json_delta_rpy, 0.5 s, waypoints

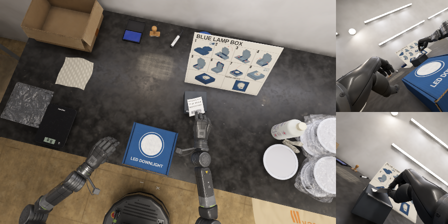R 813 -201 127, 80 15 -58, 57 11 81, 0, tips 15 41 123, 20 50 125, 6 45 62, -10 42 56, -22 42 51. L 566 150 133, 67 -38 -64, -59 26 -76, 39, tips 15 -20 124, 21 -74 125, 4 -74 125, -12 -75 121, -27 -76 109. Base. Camera 564 -107 1113, 22 5 -97, 23 -97 0

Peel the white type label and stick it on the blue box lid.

{"right": {"position": {"x": -7.4, "y": -1.8, "z": 46.9}, "rotation": {"roll": 0.0, "pitch": 0.1, "yaw": 0.1}, "thumb": {"thumb_x": 3.2, "thumb_y": 12.0, "thumb_z": -5.1}, "index": {"index_x": 0.3, "index_y": -14.9, "index_z": -7.2}, "middle": {"middle_x": 0.0, "middle_y": 0.1, "middle_z": 0.0}, "ring": {"ring_x": -0.2, "ring_y": 0.2, "ring_z": -0.1}, "little": {"little_x": 0.4, "little_y": 0.0, "little_z": -0.2}}, "left": {"position": {"x": 0.5, "y": 0.1, "z": -0.6}, "rotation": {"roll": 0.0, "pitch": 0.1, "yaw": 0.0}, "thumb": {"thumb_x": -0.2, "thumb_y": 0.4, "thumb_z": -0.3}, "index": {"index_x": -0.3, "index_y": -0.6, "index_z": 0.0}, "middle": {"middle_x": 0.0, "middle_y": -0.1, "middle_z": 0.0}, "ring": {"ring_x": 0.0, "ring_y": -0.1, "ring_z": 0.0}, "little": {"little_x": 0.1, "little_y": -0.2, "little_z": 0.0}}, "base": {"forward": 0.0, "left": -0.1, "turn_left": 0.0}}
